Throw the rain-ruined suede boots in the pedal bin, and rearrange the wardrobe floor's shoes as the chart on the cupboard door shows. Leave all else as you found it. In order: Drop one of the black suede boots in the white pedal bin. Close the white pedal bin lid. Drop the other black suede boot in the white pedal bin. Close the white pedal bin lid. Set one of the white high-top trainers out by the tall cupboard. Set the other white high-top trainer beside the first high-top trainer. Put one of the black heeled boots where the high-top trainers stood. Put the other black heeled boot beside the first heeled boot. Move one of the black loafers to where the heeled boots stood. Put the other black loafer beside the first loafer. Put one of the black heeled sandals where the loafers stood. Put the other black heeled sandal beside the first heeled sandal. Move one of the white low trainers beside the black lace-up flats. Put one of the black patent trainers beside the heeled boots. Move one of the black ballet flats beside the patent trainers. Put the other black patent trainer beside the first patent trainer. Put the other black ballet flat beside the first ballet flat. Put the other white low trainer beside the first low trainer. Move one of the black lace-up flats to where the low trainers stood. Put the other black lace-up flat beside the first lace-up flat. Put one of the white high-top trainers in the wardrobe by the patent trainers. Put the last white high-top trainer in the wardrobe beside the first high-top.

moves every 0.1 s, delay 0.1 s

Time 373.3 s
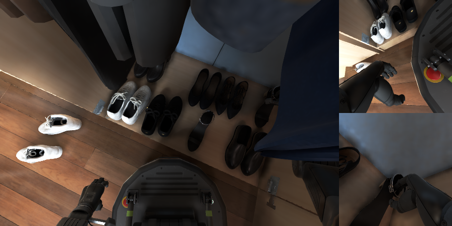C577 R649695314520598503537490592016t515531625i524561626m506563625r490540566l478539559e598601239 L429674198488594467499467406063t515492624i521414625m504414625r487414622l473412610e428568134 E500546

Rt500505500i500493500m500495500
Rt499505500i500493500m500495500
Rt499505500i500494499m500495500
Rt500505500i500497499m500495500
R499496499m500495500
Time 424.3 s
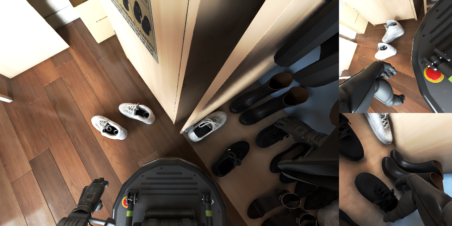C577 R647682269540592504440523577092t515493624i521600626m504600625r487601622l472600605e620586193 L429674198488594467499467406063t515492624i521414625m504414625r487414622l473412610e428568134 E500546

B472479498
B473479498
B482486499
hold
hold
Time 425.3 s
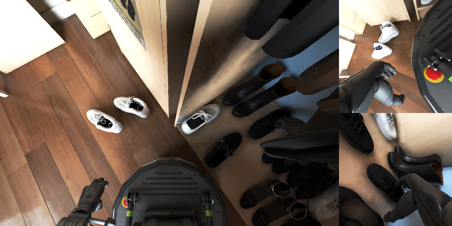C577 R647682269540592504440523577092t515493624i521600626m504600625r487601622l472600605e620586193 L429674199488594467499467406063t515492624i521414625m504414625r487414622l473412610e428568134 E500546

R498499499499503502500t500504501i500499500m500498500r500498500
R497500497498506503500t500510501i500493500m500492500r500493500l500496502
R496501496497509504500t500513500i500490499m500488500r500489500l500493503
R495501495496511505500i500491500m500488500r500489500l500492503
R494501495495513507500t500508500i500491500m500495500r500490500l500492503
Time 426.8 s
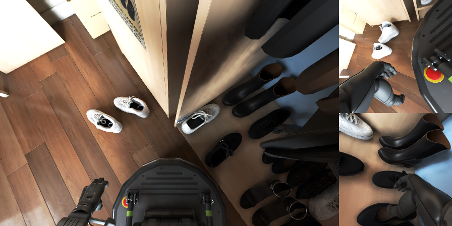C577 R639685260504595467494533594056t515513624i521583626m504584625r487585622l473587609e620587194 L429674198488594467499467406063t515492624i521414625m504414625r487414622l473412610e428568134 E500546

R497500496495518503500
R498499496495519502500
R499499496495519502500
R499499497496518501500
R500499497496518500500
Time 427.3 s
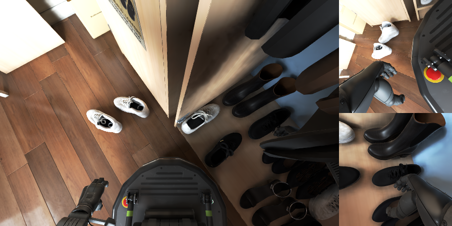C577 R637685258486591461523542588059t515510624i521584626m504584625r487585622l473587609e619589194 L429674198488594467499467406063t515492624i521414625m504414625r487414622l473412610e428568134 E500546

R500499497496519500500
R500499497496519500500
R501499497497519500500
R502499498497519499500
R503499498497518498500
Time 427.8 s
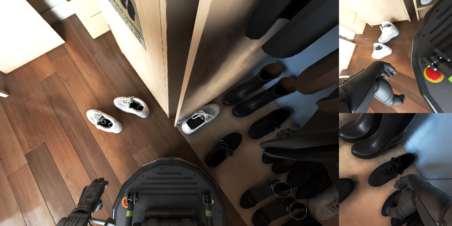C577 R637685256472588462551547571059t515510624i521584626m504584625r487585622l473587609e617591193 L429674198488594467499467406063t515492624i521414625m504414625r487414622l473412610e428568134 E500546

R503499498497518498500
R503498497498519497500
R504498497498519497500
R504499498498519497500
R505498499499518496500
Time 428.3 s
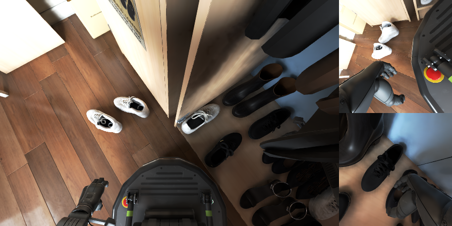C577 R638685255463588469574548547059t515510624i521584626m504584625r487585622l473587609e614593193 L429674198488594467499467406063t515492624i521414625m504414625r487414622l473412610e428568134 E500546

R505498498499518496500
R505498498499518496500
R506498498499518495500
R506497498500518495500
R506497498500518495500
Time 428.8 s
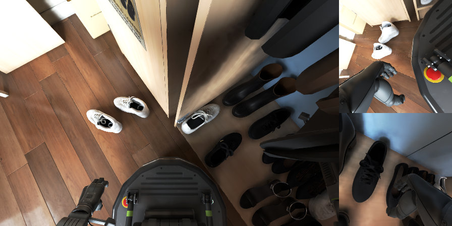C577 R641685255461590481589542518059t515510624i521584626m504584625r487585622l473587609e611596193 L429674198488594467499467406063t515492624i521414625m504414625r487414622l473412610e428568134 E500546

R507497498500518494500
R508497497501518494500
R508497497501518494500
R508496497501518493500
R508496498501518493500
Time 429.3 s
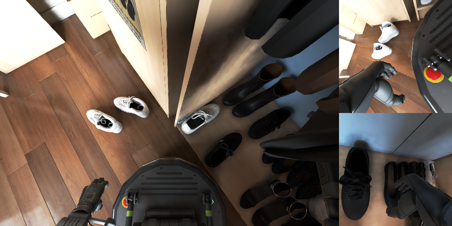C577 R646684254467594496593532484059t515510624i521584626m504584625r487585622l473587609e607600193 L429674198488594467499467406063t515492624i521414625m504414625r487414622l473412610e428568134 E500546

R508495497502518493500
R508495497502517492500
R508495496502517492500
R509494497502517492500
R509494497503516492500
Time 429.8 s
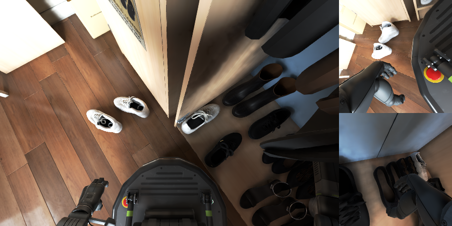C577 R651683253480598507588521457059t515510624i521584626m504584625r487585622l473587609e604603194 L429674198488594467499467406063t515492624i521414625m504414625r487414622l473412610e428568134 E500546

R508493496503516491500
R508493496503517491500e495503501
R508493496504517491500
R509495496504515491500
R507499496503514491500
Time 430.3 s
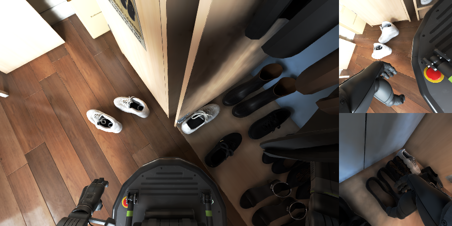C577 R656680251499599516573512433059t515510624i521584626m504584625r487585622l473587609e601605195 L429674199488594467499467406063t515492624i521414625m504414625r487414622l473412610e428568134 E500546

R506506497503512492500
R505512498503510494500
R504516498502508496500
R502518500501505497500
R500520501501503498500
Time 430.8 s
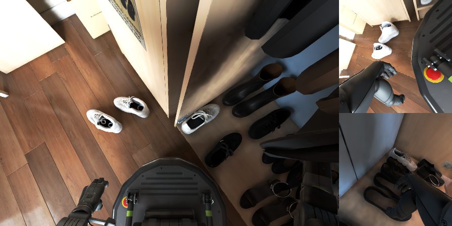C577 R660684250515597520559508420059t515510624i521584626m504584625r487585622l473587609e597608199 L429674198488594467499467406063t515492624i521414625m504414625r487414622l473412610e428568134 E500546

R500519501
R499512501500500499500
hold
R500499500
hold
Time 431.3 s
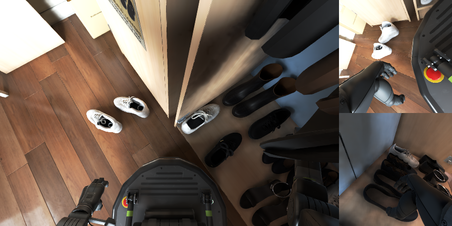C577 R660692251518596520557507418059t515510624i521584626m504584625r487585622l473587609e595610204 L429674198488594467499467406063t515492624i521414625m504414625r487414622l473412610e428568134 E500546

R500499500t500497500i500503500m500503500r500502500l500503500
R499502501t500495500i500506500m500506500r500505500l500504499
R499506501t500495500l500504499
R500511502500501500500
R501514502
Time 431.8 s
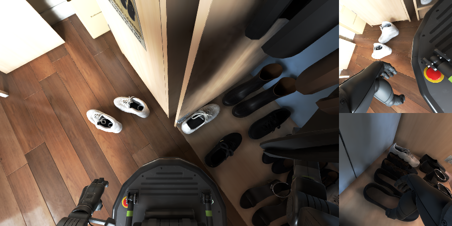C577 R660694251517596520557507418069t515505624i521589626m504589625r487589622l473591608e595610206 L429674198488594467499467406063t515492624i521414625m504414625r487414622l473412610e428568134 E500546

R501518503
R501521503
R501521502
R502519501
R502516501
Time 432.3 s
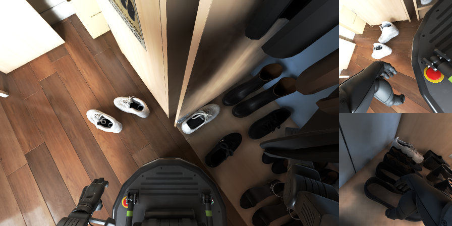C577 R661705252517596520557507418070t515504624i521590626m504590625r487590622l473592608e595609217 L429674198488594467499467406063t515492624i521414625m504414625r487414622l473412610e428568134 E500546

R501512501
R499511500t500506500i500497500m501495501r500496500l500493501
Rm500495501
Ri500497500m500501500r500496500
Rt500505500i500496500r500503500l500501500
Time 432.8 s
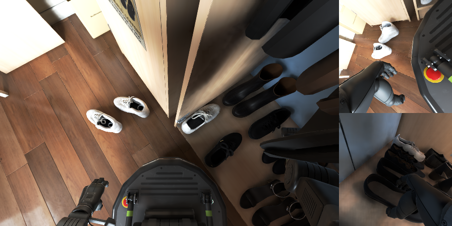C577 R661710252518597519557506418062t515509624i521587626m504585626r487586622l473586609e596607227 L429674198488594467499467406063t515492624i521414625m504414625r487414622l473412610e428568134 E500546

Rt499500500
Rt500499500i500496500
Ri501496500
hold
Rt501515499i500494500m500496500r500499500l500499500
Rt502531495i499487498m500491499r500497500l500498501
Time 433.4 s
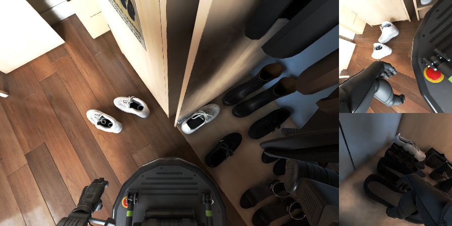C577 R661710252518596520557507418061t515509624i521582626m504588625r487589622l473588609e596607227 L429674198488594467499467406063t515492624i521414625m504414625r487414622l473412610e428568134 E500546

Rt503543489i499480497m500488499r501495500l500497501
Rt503538490i499477496r500495500
Rt503539488i500472494m500487498r500495499
Ri500471494r500494499
Rt502536488r500494499
Rr500494500l499500500
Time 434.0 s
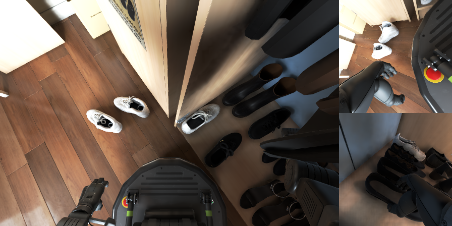C577 R661710252518596520557507418047t516519624i521581625m504581625r487583621l473585610e596607227 L429674198488594467499467406063t515492624i521414625m504414625r487414622l473412610e428568134 E500546

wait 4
R501498500
hold
hold
hold
R498492499
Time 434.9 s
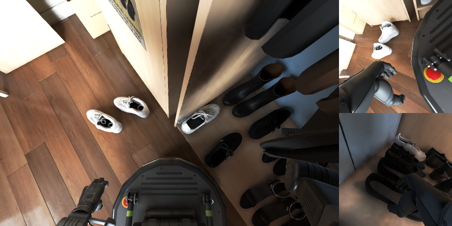C577 R662710253518596520557507418046t516519624i521580625m504580625r487582622l472585610e596607227 L429674198488594467499467406063t515492624i521414625m504414625r487414622l473412610e428568134 E500546

R497485499500499500500
R497478498
R498471499t501536488i499475495r501495500l501500500
R498464498e503501464
R497459498
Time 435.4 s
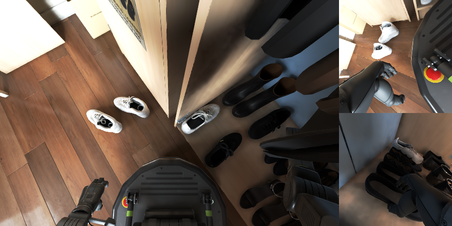C577 R661701252517596520557507418046t516519624i521580625m504580625r487582622l472586610e595610214 L429674198488594467499467406063t515492624i521414625m504414625r487414622l473412610e428568134 E500546

R498455499
R499455500
R500460500
R499469500
R499482500
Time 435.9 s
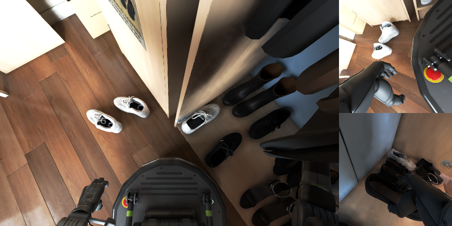C577 R660680251517596520557507418046t515519624i521580625m504580625r488582622l473585610e597608199 L429674198488594467499467406063t515492624i521414625m504414625r487414622l473412610e428568134 E500546

R500493500
hold
hold
hold
hold
R490500499500500501500
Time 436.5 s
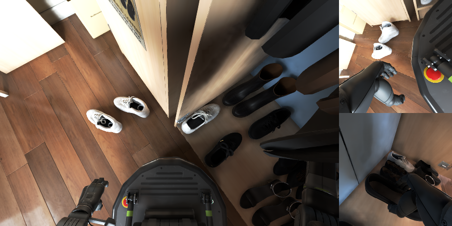C577 R660676251517596520557507418046t515519624i521580625m504580625r488582622l473585610e597608197 L429674198488594467499467406063t515492624i521414625m504414625r487414622l473412610e428568134 E500546

R479501498499500502500e493502493
R468503496499499503500e489503489
R463503495499499504500e486505487
R457504493498499505500e482506486
R452503492498499505500e480506486
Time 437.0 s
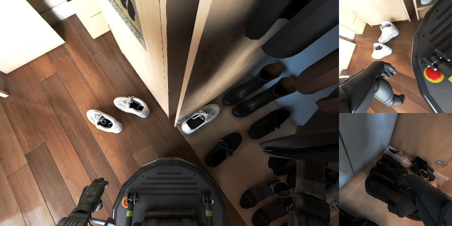C577 R645677249512597519558509419046t515519624i521580625m504580625r488582622l473585610e593609193 L429674198488594467499467406063t515492624i521414625m504414625r487414622l473412610e428568134 E500546

R451502491498499506500e478505485
R450501489498499506500e478504484
R451499488498499506500e479503484
R452498487498500506500e479502484
R454499486498500506500e479501485
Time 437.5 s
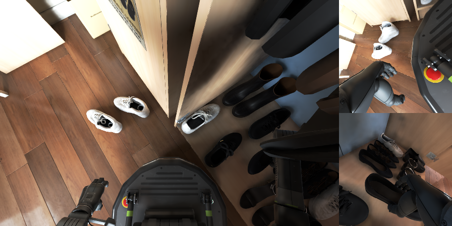C577 R619678244502599515558511419046t515519624i521580625m504580625r488582622l473585610e581612184 L429674198488594467499467406063t515492624i521414625m504414625r487414622l473412610e428568134 E500546

R458501487498500506500e488498486
R464508488498500505500e497496489
R473516490498500504500e497498494
R483524494499499503500
R490531497e499503506
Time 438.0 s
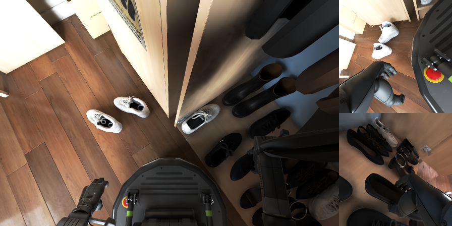C577 R599684237493599512557514419046t515519624i521580625m504580625r488582622l473585610e575611178 L429674199488594467499467406063t515492624i521414625m504414625r487414622l473412610e428568134 E500546

R497534499500500501500e503503510
R501534500e506503513
R500530500e504504513
R499525500e500504512
R498520499e498504510
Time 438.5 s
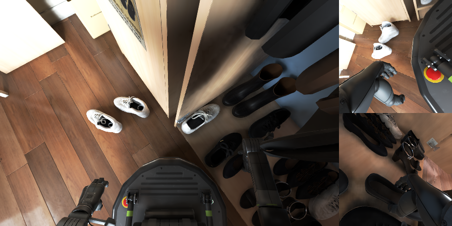C577 R598701237492599512557514419046t515519624i521580625m504580625r488582622l473585610e576613183 L429674198488594467499467406063t515492624i521414625m504414625r487414622l473412610e428568134 E500546

R498516500
R498512499
R497509501t503536488r499495499
R497505502
R496502504
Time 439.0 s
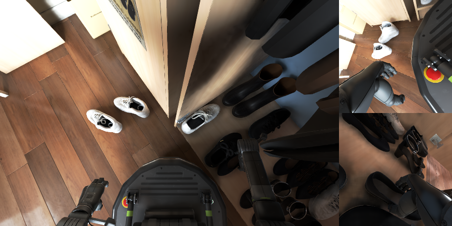C577 R597709237492599512557514419046t515519624i521580625m504580625r487582622l473585610e574615187 L429674199488594467499467406063t515492624i521414625m504414625r487414622l473412610e428568134 E500546

R495500507
R493500509
R492500511
R493500510
R494500509
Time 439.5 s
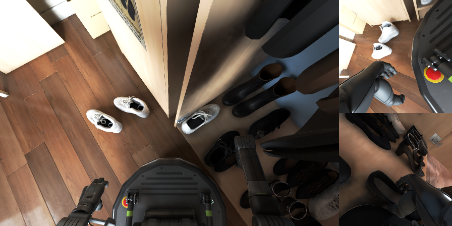C577 R594709240493599512557514419046t516519624i520580625m504580625r487582622l473585610e573616190 L429674199488594467499467406063t515492624i521414625m504414625r487414622l473412610e428568134 E500546

R494501508t501527492i500481497m501492498
Rt500510498i500493499m500497499r500499500
Rt500499500i500501500m500501500r500501500l500501500
Rt500499500i500501500m500501500r500501500l500502500
Rt500499500i500501500m500501500r500502500l500502500
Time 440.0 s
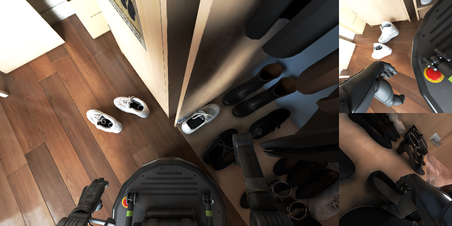C577 R593710243493599512557514419050t516517624i521582625m504582625r487583622l473586610e572616193 L429674199488594467499467406063t515492624i521414625m504414625r487414622l473412610e428568134 E500546

Rt500499500i500501500m500502500r500502500l500502499
Rt499495500i500504500m500505500r500506500l500505498
Rt499493500i500505500m500506500
R500498500t499493499m500504500r501503500l499505499
R500492500t499495499i501500500m500499500r501499500l499502499
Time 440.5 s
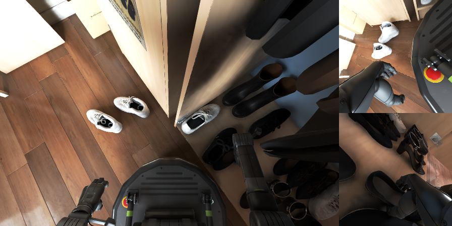C577 R592710243492599512557514419062t516511625i521587625m504588625r487589622l474589609e572616193 L429674198488594467499467406063t515492624i521414625m504414625r487414622l473412610e428568134 E500546

R500484500i500497500m500496500r500497500l499500500
R501476500t499500500i500495500m500496500r500496500l500498501
R501469499t500502501r500496500l500497501
R500464500i500498500r500498500l499498500e507495486
R499463500
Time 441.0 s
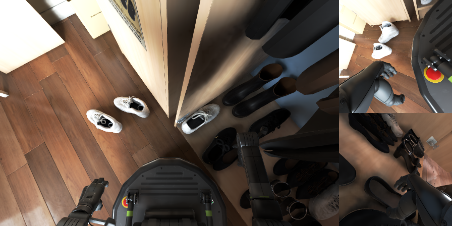C577 R593698243492599512557514419060t515508624i521584625m504584625r487585622l473588610e573615188 L429674199488594467499467406063t515492624i521414625m504414625r487414622l473412610e428568134 E500546

R500466500t500501500l500500499
R501472500l500499500
R500484499
R500494500
hold
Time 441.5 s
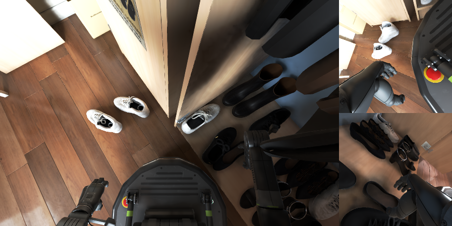C577 R592684243492599512557514419059t515510624i521583625m504584625r487584622l472587609e575613183 L429674199488594467499467406063t515492624i521414625m504414625r487414622l473412610e428568134 E500546

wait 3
R500500500
hold
R500500500
hold
hold
R498500501499497502500t500497500i500503500m500503500r500503500l500503500
R497500501499494505500t500492500i500509500m500508500r500508500l501505499
R496500501499491506500t500486500i500514500m500513500r500513500l501509497
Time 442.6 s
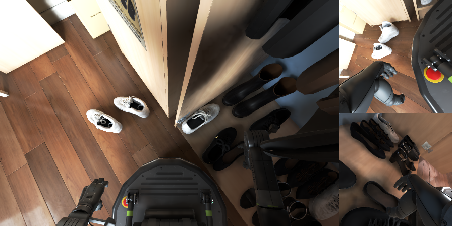C577 R592685243491599511558515420060t515509624i521584625m504585625r487585622l472588609e575613183 L429674198488594467499467406063t515492624i521414625m504414625r487414622l473412610e428568134 E500546

R495500502499490507500t500487500m500513500r500512500l500510496
R494500502499488509500i500508500r500508500
R494499503499486510500l499504498e514495499
R493499502499485510500t500499500e515495499
R493499503499484510500
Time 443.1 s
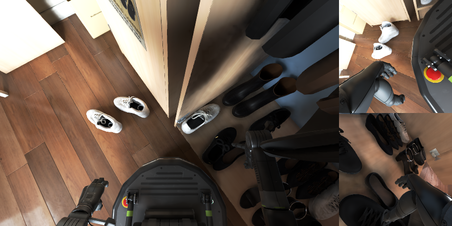C577 R589685244475597506571523433091t515494624i521600625m504600625r487600622l472599605e580612183 L429674199488594467499467406063t515492624i521414625m504414625r487414622l473412610e428568134 E500546

R492499503500484511500
R492498503500484511500
R493498501500484510500
R493497502500484510500
R493497502500484510500
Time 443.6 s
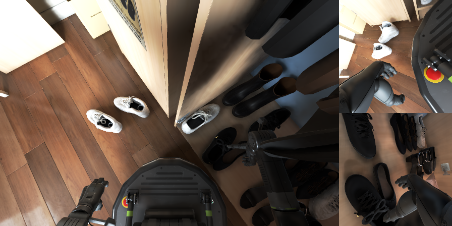C577 R584684245457590494582537456092t515493624i521600625m504600625r487600622l473597606e586609183 L429674199488594467499467406063t515492624i521414625m504414625r487414622l473412610e428568134 E500546

R493496503501484510500
R493496502502484509500
R493496501502484509500
R494496502502483509500
R494495502502483509500
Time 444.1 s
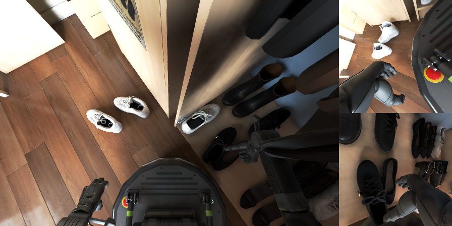C577 R580683245445581481583552481092t515493624i521600625m504600625r487600622l473597606e592607183 L429674198488594467499467406063t515492624i521414625m504414625r487414622l473412610e428568134 E500546

R494495501502483509500e514493503
R494495500502483509500e514493503
R495495501503484508500e513493503
R495495501503484508500e511494502
R495495501504483508500
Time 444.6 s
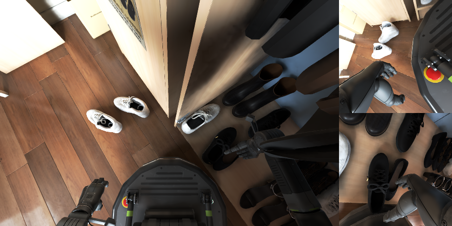C577 R576680245441573466575565509092t515493624i521600625m504600625r487600622l473597606e599604185 L429674198488594467499467406063t515492624i521414625m504414625r487414622l473412610e428568134 E500546

R495494501504483508500
R495494501504483508500
R496494501504484508500
R496494501505484507500
R497494501505483507500
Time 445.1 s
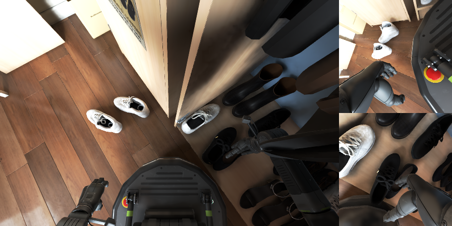C577 R574677245443567452558574535092t515493624i521600625m504600625r487600622l473597606e604600186 L429674198488594467499467406063t515492624i521414625m504414625r487414622l473412610e428568134 E500546

R497494501505483507500
R497494501505483507500
R496494501506484507500
R497494501507484507500
R498494501506484506500
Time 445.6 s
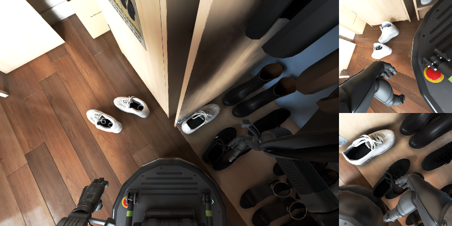C577 R572674245452566442533575557092t515493624i521600625m504600625r487600622l473597606e609597188 L429674198488594467499467406063t515492624i521414625m504414625r487414622l473412610e428568134 E500546

R499494501506483506500
R498494502507483506500
R498494502508484506500
R498493502508484505500
R499494502508484505500
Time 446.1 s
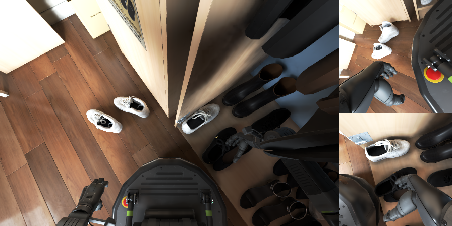C577 R572672246463569437505569573092t515493624i521600625m504600625r487600622l473597606e613594189 L429674198488594467499467406063t515492624i521414625m504414625r487414622l473412610e428568134 E500546

R499494502508484505500
R499494502508484505500
R499494503509484505500
R499494503509484505500
R499494503509484504500
